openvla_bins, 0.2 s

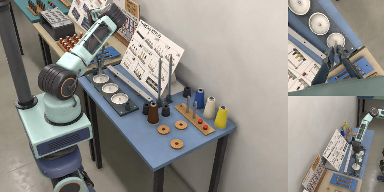R -244 -180 1887, 0 79 61, -99 6 -8, 13. Base. Camera 1151, 0 -79 -62

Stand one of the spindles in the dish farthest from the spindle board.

128 129 129 128 128 128 0 128 128 128
